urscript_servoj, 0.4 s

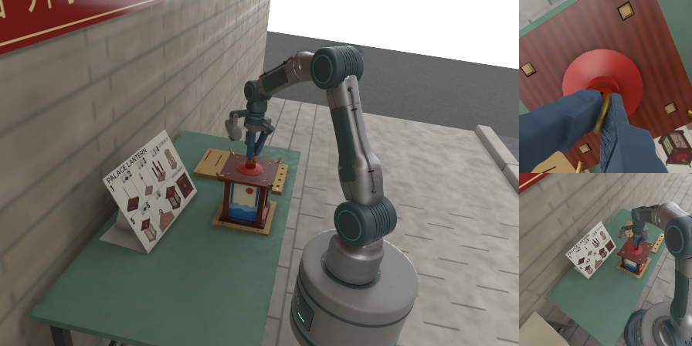R joints 70 26 98 0 56 0, 220 -514 280, 0 0 -100, 94 34 0, 6. Torso joints 236. Base. Camera 580 738 985, -26 -82 -51, -96 24 11
servoj([1.2180, 0.4552, 1.7172, 0.0040, 0.9696, 0.0015])
rq_move(238)
set_torso([0.236])
set_base([0.000, 0.000, 0.0000])

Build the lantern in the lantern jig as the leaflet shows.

servoj([1.2176, 0.4572, 1.7123, -0.0010, 0.9625, 0.9085])
rq_move(255)
set_base([0.000, 0.000, -0.0001])
